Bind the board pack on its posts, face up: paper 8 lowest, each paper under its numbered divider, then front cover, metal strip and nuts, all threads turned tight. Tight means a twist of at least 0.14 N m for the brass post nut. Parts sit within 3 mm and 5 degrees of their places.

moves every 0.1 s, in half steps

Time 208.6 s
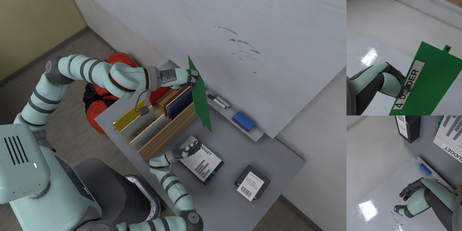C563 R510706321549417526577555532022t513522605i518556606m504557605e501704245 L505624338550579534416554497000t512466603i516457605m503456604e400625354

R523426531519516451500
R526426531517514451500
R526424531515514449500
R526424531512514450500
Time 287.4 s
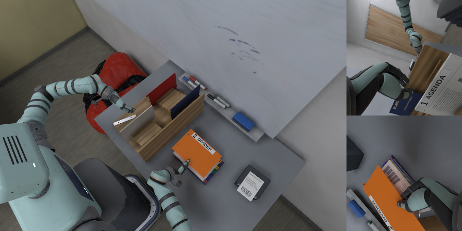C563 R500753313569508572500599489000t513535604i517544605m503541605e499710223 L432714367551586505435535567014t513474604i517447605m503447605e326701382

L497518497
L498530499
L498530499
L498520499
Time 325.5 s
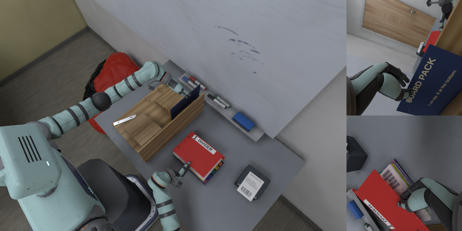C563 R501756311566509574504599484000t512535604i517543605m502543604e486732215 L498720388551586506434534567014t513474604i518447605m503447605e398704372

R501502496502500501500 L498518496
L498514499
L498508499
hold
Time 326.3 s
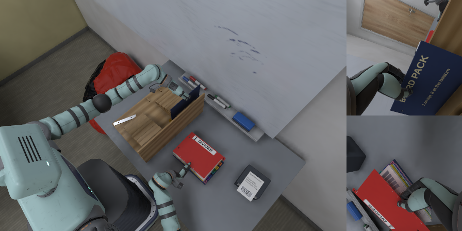C563 R501756311566509574504599484000t513535604i517543605m502544605e486732214 L498724388551586506434534567011t513473604i518449605m504450605e398706371

Lt500496500i500504500m500505500
Lt500496500i500504500m500505500
Li500504500m500505500
Lt500501500i500505500m500500499
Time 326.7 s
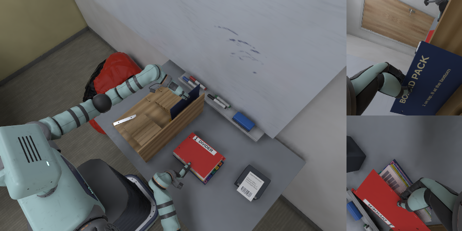C563 R501756311566509574504599484000t513535604i518543606m503544605e486732214 L498724388551586506434534567002t513470605i518454605m503455606e398706371

Li500505500m500500499
Lt501493498i499503499m500504499
Lt501486496i499505497m500506498
Lt502481493i499508495m500508497
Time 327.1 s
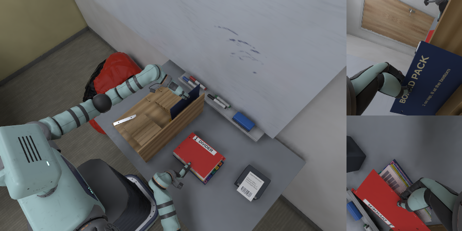C563 R501756311566510574504599484000t513535604i518543606m503544605e486732214 L498724388551586506434534567000t513468604i517457605m503455606e398706371

hold
Li499509496m501509496
hold
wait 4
R497496500502498501500 L497482497508500507500
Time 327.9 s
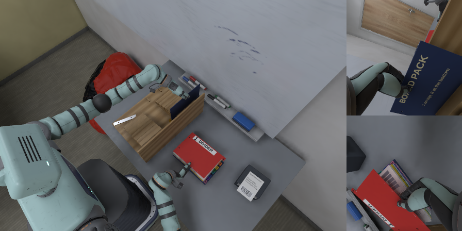C563 R501756311566509574504599484000t513535604i518543606m503544605e486732214 L498724388551586506434534567000t512467604i516457604m503455606e398706371

R497496500503498503500 L498462496515500513500
L502438494521500521500
R498498499503498500500 L502418491527500527500
R498502499t506530483m501490494 L501400493524500524500
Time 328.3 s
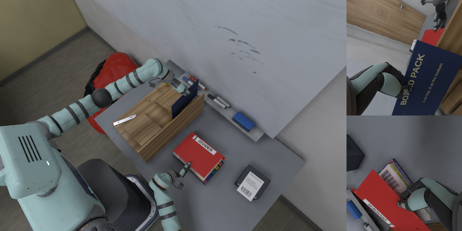C563 R501756311565509575503599486000t513535604i518543606m503544605e487731213 L498712387537591520431513571000t513467604i516457605m503458605e403694372

R498506499502500501500 L498390496518500519500
R498504499 L497386497512500511500
R498502499 L496390499
L494410498t500484494m500505497
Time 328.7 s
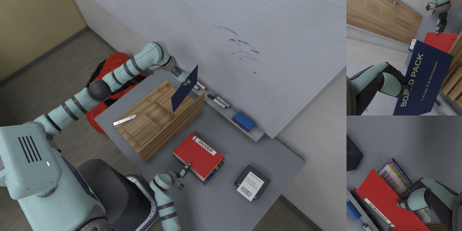C563 R501758311565509575502599487000t514535604i518543606m507543604e486731213 L498688387529591528430500572000t514467604i516456605m503458605e409674369

R497498500 L495436496
R497500500 L497466497
R497500500 L496488499
R496500499 L496496499t499484493
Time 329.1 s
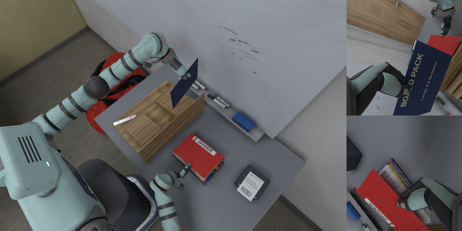C563 R501759311565509575502599487000t514535604i518543606m507543604e486732213 L498680387529591528430500572000t514467604i516456605m503458605e410667366

hold
R498498499
R501498498
R500500500
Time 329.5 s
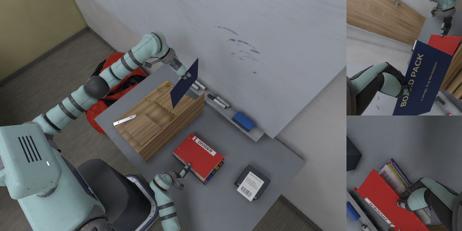C563 R501759311565509575502599487000t514535604i518543606m507543604e486732212 L498680387529591528430500572000t513467604i516456605m502458605e410667366

R499500502
hold
R497498497
Lt498484494
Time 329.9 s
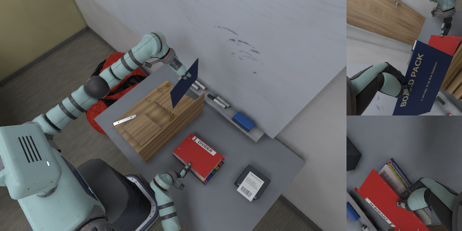C563 R501760311565509575502599487000t514535604i518543606m507543604e486732213 L498680387529591528430500572000t513467604i516456605m502458605e410667366

hold
hold
Rt505530483m497490494
hold
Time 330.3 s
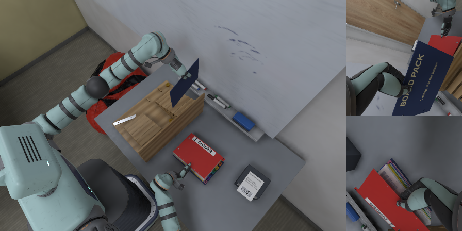C563 R501760311565509575502599487000t515535604i518543606m507543604e486732213 L498680387529591528430500572000t512467604i516456605m502458605e410667366

hold
L494498498
hold
hold
R496492499486506483500 L498476485495492496500
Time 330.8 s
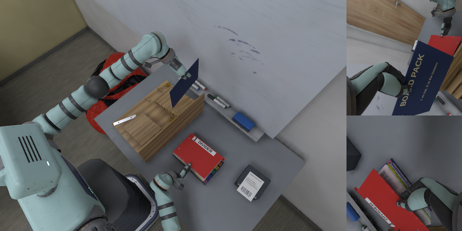C563 R501760311565509575502599487000t515535604i518543606m507543604e486732213 L498680387529591528430500572000t512467604i516456605m502458605e410667367

R494488500471510472500 L499454467491482492500
R496492502467512492500 L501430450486474488500t498484493i501509496
R496500502466514518500 L503412436482466484500
R497502500468514533500 L505404427482462481500
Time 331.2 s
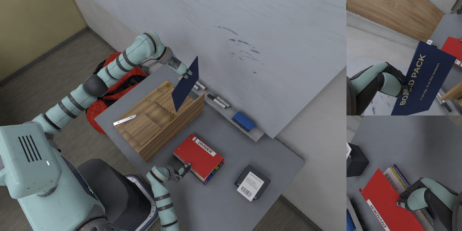C563 R501759311571519568507594466000t516534604i518543606m507542604e482738223 L499669379531591526420510560000t512467604i518456605m502458605e408667369

R500500500471514539500 L508404424483460477500i499507497m502506496
R502500501477512541500e474520554 L508406422483460474500
R502500501486508543500t503524488i498483491m498493496 L508410422484460476500
R502496501491506540500t501508497i499494498m499497499 L508412422486460474500
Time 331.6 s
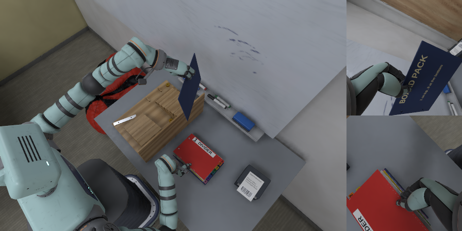C563 R501761311563555554473582449000t516535604i518544606m507543604e477742233 L502646361540588526409533526000t512467604i518457605m504457605e409660366

R504496501497504534500t500499500i501500500m500499499 L507418419488460471500
R504496501501502530500t500498500i501500500m500500499 L509424420491460471500
R503496500502502523500t500498500i500500499 L508428424494460473500
R495496493502502513500t500498500i499501499m500500499e516490490 L503444439496468478500
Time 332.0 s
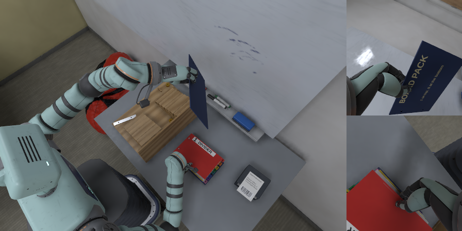C563 R502761311550568553454573449002t516532605i519546606m508545605e479741236 L505629344548581534415552496000t512467604i518457605m504456605e413651357

R485498484504500501500t499495500i500506499m500505499e511494478 L501460456496478483500
R477500477507500492500t498495500i500508500m499508500 L497478479499488492500
R476498476511500488500t498498500i499504500m497505500
R477498480515500486500t498495500i500506500m498507501
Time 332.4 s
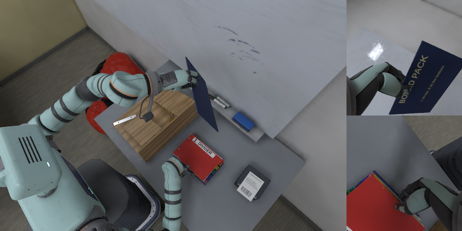C563 R498762307553563556457577454013t514527605i518552605m507552605e478742229 L505624338550578538420559486000t512467604i518457605m504456605e415647351

R480498483516500485500t499495500i499505500m497505501 L496498502
R480496480521500479500 Lm500508496
R479496476527500476500
R482496479524500479500 L496496499
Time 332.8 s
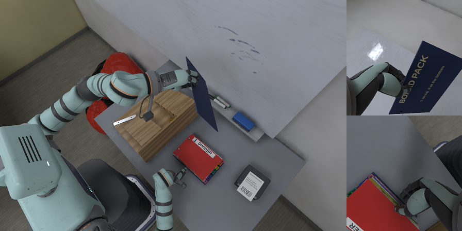C563 R494761303561545565469589467022t513522605i518557605m504557605e470745217 L505624338550578538420559487000t512467604i518457605m505456605e415647351

R485496484517500483500
R490496494509500489500
hold
hold
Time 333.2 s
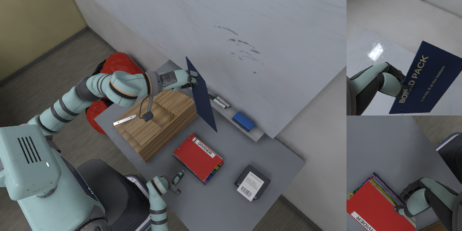C563 R493760301564534569477594475022t513522605i517557605m504557605e468745210 L505624338550578538420559487000t512467604i518457605m505456605e415647351

hold
R502482504509502492500e494502498 Lt500484493i499506497m499509495
R508466509517506483500
R514450517524510473500
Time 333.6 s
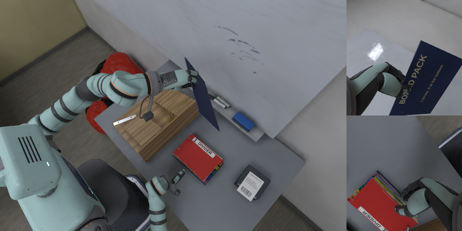C563 R494757302568526569482597482022t513522605i517557605m504557605e467745210 L505624338550578538420559487000t512467604i517456605m503456605e415647351

R517436526532512464500 Lt500485494i500508497m501508496
R520430528536512459500
R523428528535512457500
R523428528534512455500
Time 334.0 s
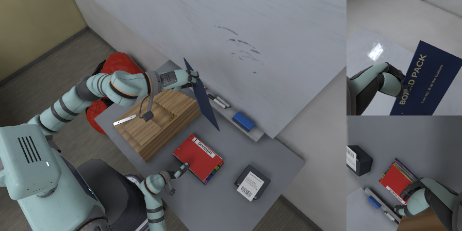C563 R499743307576493565506600504023t513522605i517557605m504557605e469745212 L505624338550578538420558487000t513467604i518456605m505456605e415647351

R522428530533512457500
R523428531531512455500
R525428530531514453500
R525426530529514451500 Li499507497m499509495
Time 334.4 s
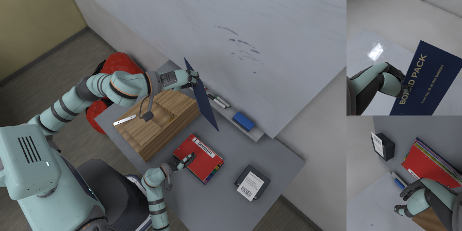C563 R505725314570448549545586527023t513522605i517557605m504557605e472745220 L505624338550578538420559487000t513467604i518456605m505456605e415647351

R526426531527512451500
R526426531524512452500
R527426529522514450500 Lm501507496
R527426529522514450500
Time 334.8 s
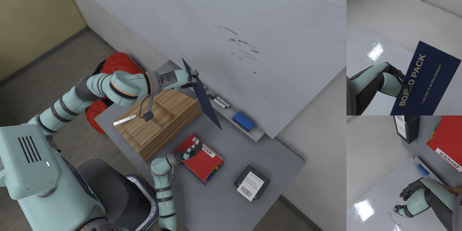C563 R511708320549418530575557534023t513522605i517557605m504557605e479741231 L505624338550578538420558487000t513467604i518456605m502457605e415647351

R527424529521512449500
R527424529518512449500
R529424528518512449500
R529422528516512448500
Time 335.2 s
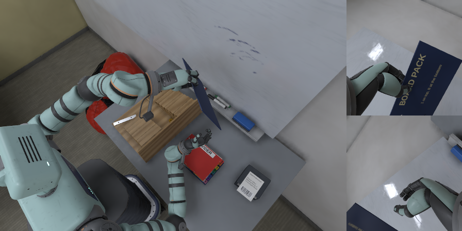C563 R516693326520403515592523532023t513522605i517557605m504557605e486733244 L505624338550578538420559487000t513467604i518456605m503457605e415647351

R529420528514514448500e537438564
R530420529511514448500
R529420528509512450500
R523420525508512454500
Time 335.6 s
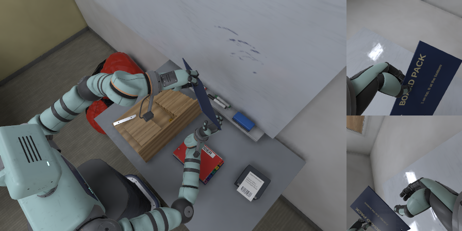C563 R523674333475403503595477522023t513522605i517557605m504557605e494719258 L505624338550578538420558487000t513467604i518456605m503457605e415647351

R516422522507510458500
R499430513504506474500
R485438505502504489500
R477448502
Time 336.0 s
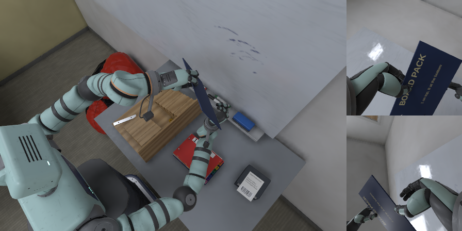C563 R523659336455411501588456516023t513522605i517557605m504557605e496708267 L505624338550578538420558487000t513467604i518456605m503457605e415647351

R479460500t500504500i500497500m500497500
R482470500t500506500i500494500m500494500
R487478499
R493488499498500499500t500505500i500494500m500494500
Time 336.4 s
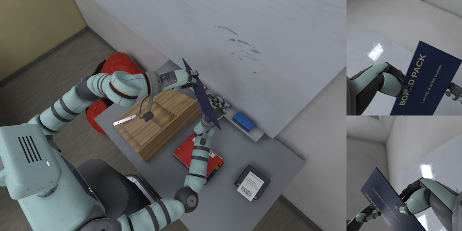C563 R520653336455411502588456515013t513527605i517552606m504552606e497706265 L505624338550578538420559487000t513467604i518456605m503457605e415647351

Rt500505500i500494500m500494500
Rt500505500i500494500m500494500
Rt499505500i500493500m500494500
Rt499505500i500494500m500495500
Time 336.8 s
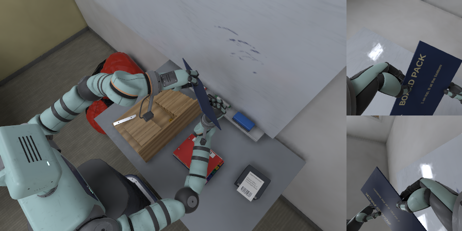C563 R520653336455411502588456516003t513531605i517547606m504546606e498706265 L505624338550578538420558487000t513467604i518456605m503457605e415647351

Rt500502499i500497499m500499499
Rt502514494i499491496m500496497
Rt503525487i499484492m500493495
Rt504531482i498479488m501490494
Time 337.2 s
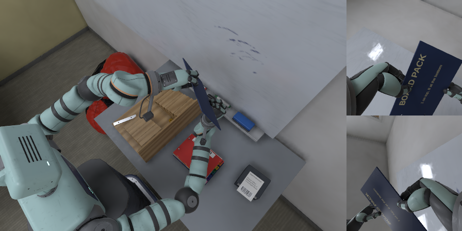C563 R520653336455411502588456516000t513534604i516544605m503543605e498706265 L505624338550578538420558487000t513467604i518456605m503457605e415647351

Rt504529484
hold
Rt503529484i498480489
Lm501508496
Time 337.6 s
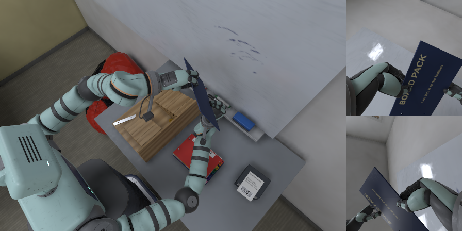C563 R520653336455411502588456516000t514534604i518543605m507543604e498706265 L505624338550578538420558487000t513467604i518456605m503456605e415647351

R493498499
hold
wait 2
Lt499492497i499504499m501504498
Lt500499500i500501500m500501500
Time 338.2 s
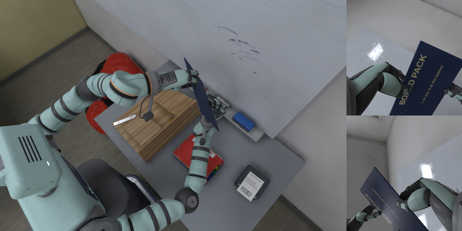C563 R520653336455411502588456516000t514534604i518543605m507543604e498706265 L505624338550578538420558487000t512467604i518456605m502456605e415647351

Lt500501500i500499500m500499500
Lt500501500i500498500m500498500
Lt500501499i500497499m500498499
Lt500502500i500497500m500497500
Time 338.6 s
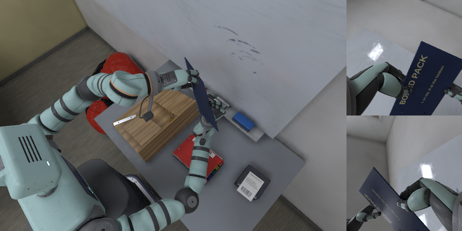C563 R520653336455411502588456516000t514534604i518543605m507543604e498706265 L505624338550578538420559487003t512469604i518454605m502454605e415647351

Lt500506500i500494500m500492500
Rt504530483m497490495 Lt500507500i500494501m501493500
Lt500504500
hold
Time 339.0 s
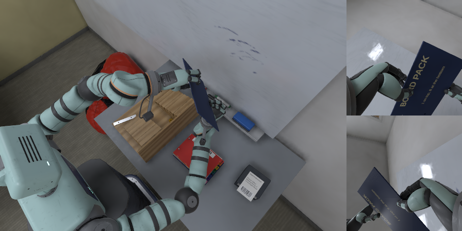C563 R520653336455411502588456516000t514534604i518543605m505543605e498706265 L505624338550578538420559487014t512475604i518448605m503448605e415647351

L490488496
Rm500491495 L479472487
R493504496499500507500 L472460481
R487518491497498516500 L469458481
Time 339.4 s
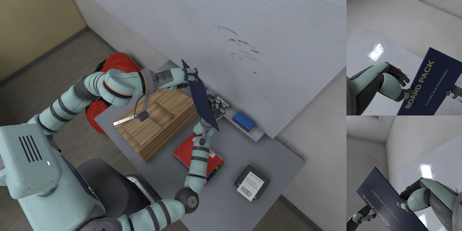C563 R520654336457410502589458516000t514534604i518543605m504543605e498707264 L502619336550578538420559487016t512476604i518447606m503447605e414644350

R482540487492494527500 L475466483t500499500
R477560480489492540500
R474572478488492548500e480566450
R473574476485492551500
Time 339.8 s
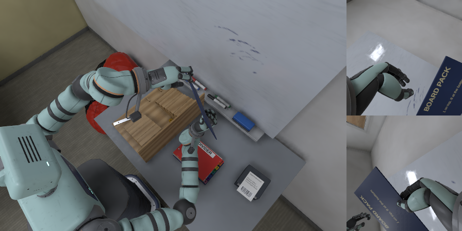C563 R517664333479402507596481522000t514534604i518544605m504543605e495719254 L500615333550578538420559487015t512475604i518447606m503447605e413642349

R472574478483492549500
R471576475482492548500
R471576475479492548500
R473574476478492547500
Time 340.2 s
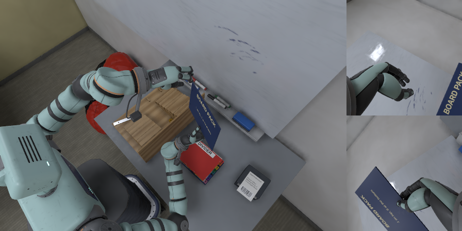C563 R513682328517404521593523528000t514534604i518544605m504543605e487733243 L500615334550578538420559487015t512475604i518447606m503447605e413642349

R474574478476492546500e465538458
R476576476476492546500e466534457
R474576475473492546500e463532460
R476576476470492543500
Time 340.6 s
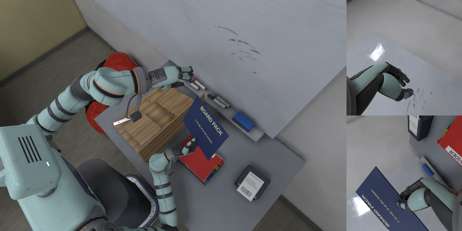C563 R509701323548422540576559525000t514534604i518544605m504543605e478742233 L500615334550578538420559487015t512475604i518447606m503447605e414642349

R477576475469492542500
R477578475469492542500
R477578477467492540500
R479578479464494541500
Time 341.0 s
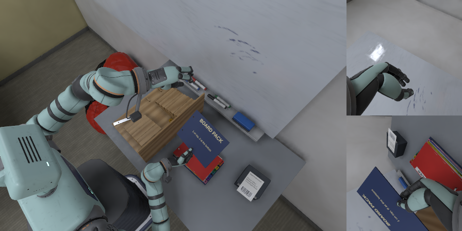C563 R504720318565453559551585512000t514534604i518544605m504543605e470746225 L500615334550578538420559487015t512475604i518447606m503447605e414642349

R480580477463494539500
R482580479463492536500
R485572484471492527500
R488564489481496518500
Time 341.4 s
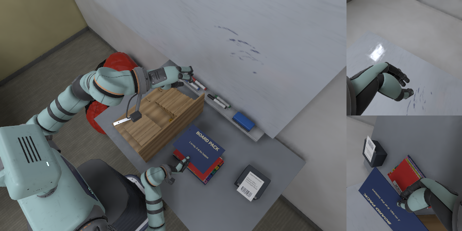C563 R500742314569493572523596487000t514534604i518544605m504543605e464749221 L500615334550578538420559487015t512475604i518447606m503447605e414642349

R494550495489498509500
R497536497
R497520500499500502500 L494496500
R497504500
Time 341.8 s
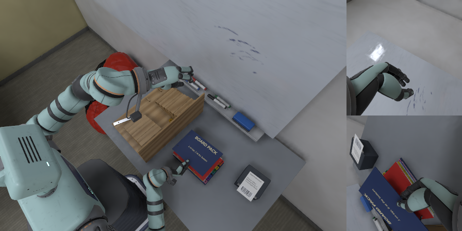C563 R500751313569500573519597482000t514534604i518544605m504543605e464749218 L500615334550578538420559487015t512475604i518447606m503447605e413642349

Rt503529483
hold
hold
hold
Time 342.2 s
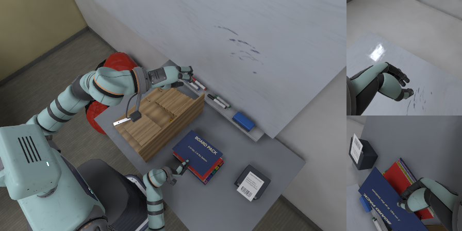C563 R500751313569500573519597482000t514534604i518544605m504543605e464749218 L500615334550578538420559487015t512475604i518447606m503447605e413642349

hold
R499496502
L496496502
hold
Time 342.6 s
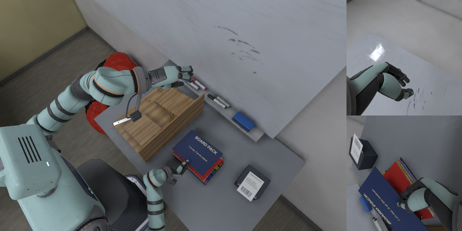C563 R500751313569500573519597482000t514534604i518544605m504543605e464749219 L500615334550578538420559487015t512475604i518447606m503447605e413642349

hold
hold
R500498497500500500500
R501504496500498503500
R501510496499498504500
